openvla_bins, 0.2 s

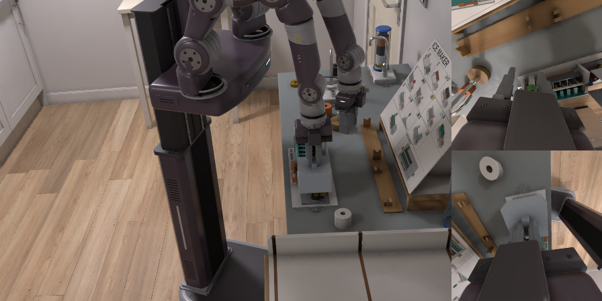R 243 27 1466, 11 83 55, -99 6 11, 13. L 374 -77 1628, 10 83 56, -55 51 -66, 48. Base. Camera 993, -11 -83 -55

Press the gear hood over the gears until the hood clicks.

130 140 137 128 128 128 0 128 128 128 128 128 128 129 128 128 128
